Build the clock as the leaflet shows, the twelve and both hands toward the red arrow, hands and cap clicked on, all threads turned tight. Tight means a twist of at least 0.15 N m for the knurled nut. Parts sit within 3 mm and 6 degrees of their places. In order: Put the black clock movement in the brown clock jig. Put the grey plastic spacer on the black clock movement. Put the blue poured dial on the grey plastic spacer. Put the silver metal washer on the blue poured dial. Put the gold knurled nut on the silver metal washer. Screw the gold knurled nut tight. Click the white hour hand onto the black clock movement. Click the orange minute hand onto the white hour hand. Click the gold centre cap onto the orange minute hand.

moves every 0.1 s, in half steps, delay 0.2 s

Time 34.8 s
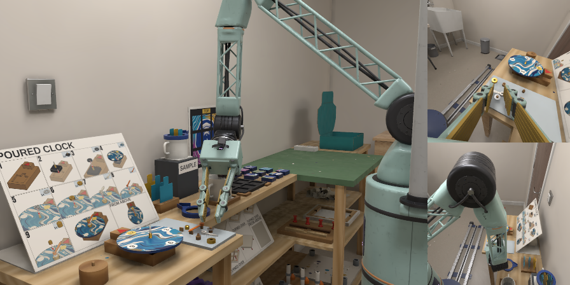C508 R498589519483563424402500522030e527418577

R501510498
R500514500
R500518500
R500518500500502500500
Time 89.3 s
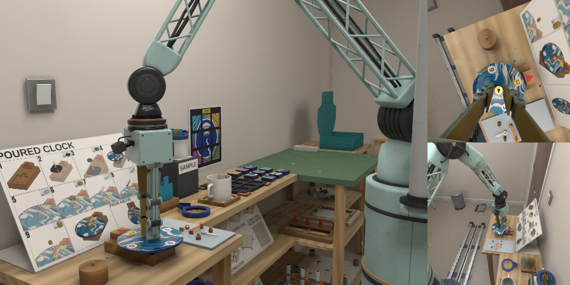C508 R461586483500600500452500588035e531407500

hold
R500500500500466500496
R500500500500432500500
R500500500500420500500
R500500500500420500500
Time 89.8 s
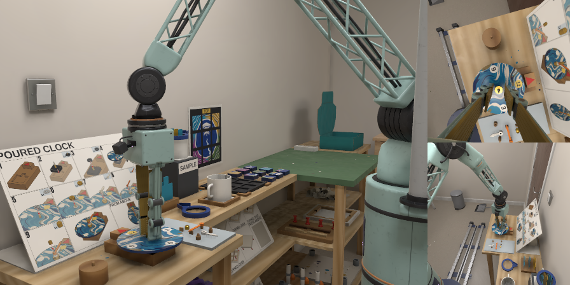C508 R461586483500600500432500573035e531407501

R500500500500420500500
R500500500500430500500
R500500500500460500500
hold
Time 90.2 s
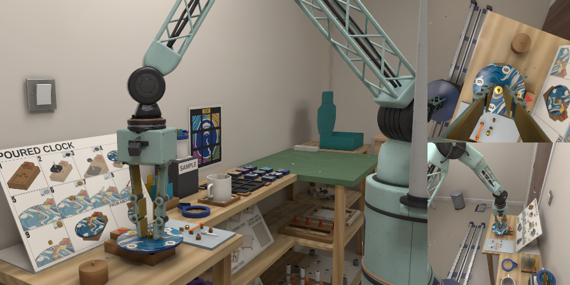C508 R461586483500600500402500520031e531407501

hold
R500500500500502500469
hold
hold
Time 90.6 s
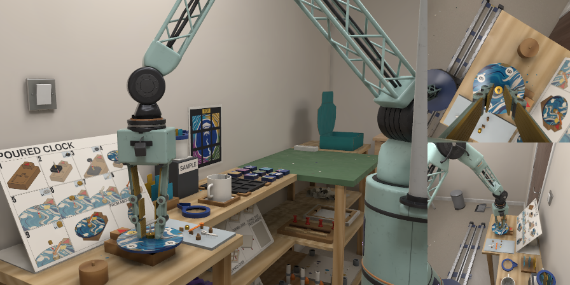C508 R461586483500600500402500519031e531407501

hold
hold
hold
hold
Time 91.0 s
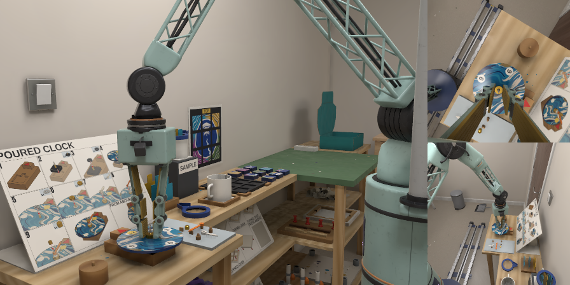C508 R461586483500600500402500519022e531407501

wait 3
R500500500500504500500
R500500500500516500500
R500500500500526500500
R500500500500528500500
R500500500500522500500
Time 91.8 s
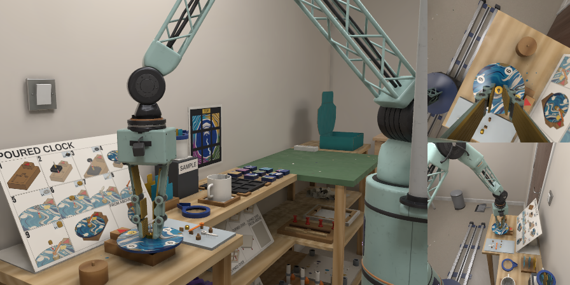C508 R461586483500600500404500529022e531407501

R500500500500514500500
R500500500500512500500
R500500500500512500500
R500500500500516500500
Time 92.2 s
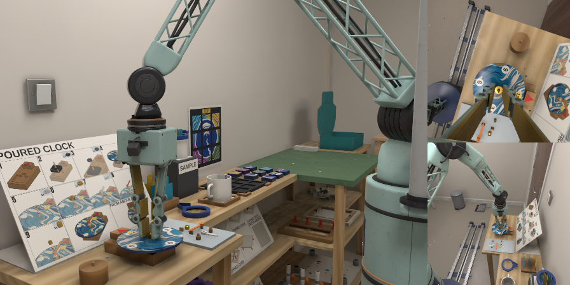C508 R461586483500600500409500541022e531407501

R500500500500524500500
R500500500500530500500
R500500500500532500500
R500500500500528500500
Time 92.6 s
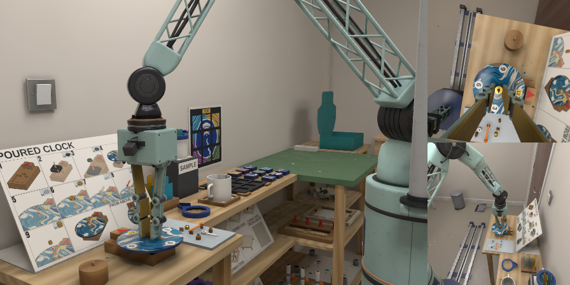C508 R461586483500600500418500558022e531407500

R500500500500496500500
hold
hold
hold
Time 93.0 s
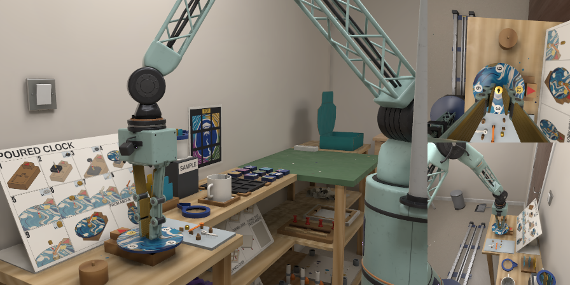C508 R461586483500600500419500559021e531407500

hold
R500500500500500500513
hold
hold
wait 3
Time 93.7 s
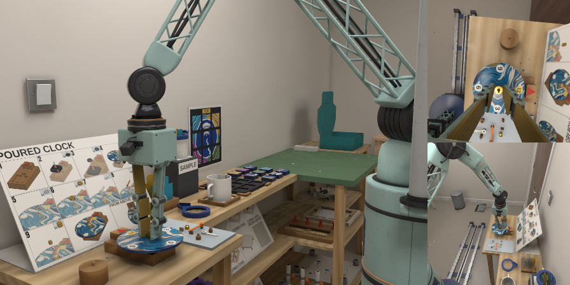C508 R461586483500600500419500559035e531407500

hold
R500500500500498500500
R500500500500496500500
hold
hold
